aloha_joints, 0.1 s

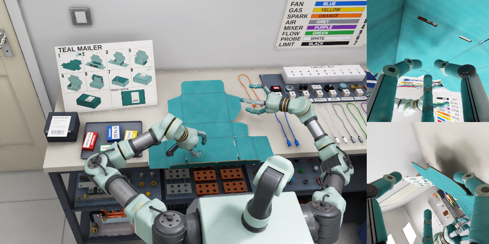R joints 60 39 -43 71 -84 55 -7, 711 -184 935, 56 79 -25, -78 40 -48, 103, tips 0 -60 146, 52 30 147, -52 29 147. L joints 72 40 -65 116 -127 86 104, 500 59 880, 25 -53 -81, 59 75 -30, 27, tips 0 22 147, 18 -10 147, -18 -10 146. Torso joints 246. Base. Camera -382 265 1977, 68 -10 -73, -10 -99 4
[1.257, 0.693, -1.131, 2.033, -2.213, 1.499, 1.817, 0.19, 0.000, 0.022, 0.147, 0.018, -0.010, 0.147, -0.018, -0.010, 0.146, 1.041, 0.678, -0.747, 1.239, -1.471, 0.962, -0.117, 0.73, 0.000, -0.060, 0.146, 0.052, 0.030, 0.147, -0.052, 0.029, 0.147, 0.246, 0.000, 0.000, 0.000]

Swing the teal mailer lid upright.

[1.236, 0.681, -1.142, 2.024, -2.228, 1.482, 1.813, 0.19, 0.000, 0.022, 0.147, 0.018, -0.011, 0.146, -0.018, -0.010, 0.146, 1.029, 0.656, -0.746, 1.214, -1.467, 0.954, -0.144, 0.73, 0.000, -0.060, 0.146, 0.052, 0.030, 0.147, -0.052, 0.030, 0.147, 0.246, 0.000, 0.000, 0.000]
